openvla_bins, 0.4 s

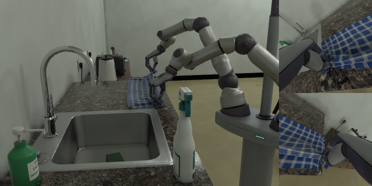R 83 -163 1975, 1 96 28, -96 -7 26, 0, tips 16 39 136, 22 52 137, 5 53 138, -12 53 134. L 90 35 1439, 1 96 29, 96 -9 26, 0, tips 16 -41 137, 23 -56 138, 5 -55 137, -12 -52 134. Camera 1387, -3 -96 -28

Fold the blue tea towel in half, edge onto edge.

128 128 128 128 128 128 0 128 128 128 128 128 128 128 128 128 128 128 128 127 137 130 128 128 128 0 128 128 128 128 128 128 128 128 128 128 128 128
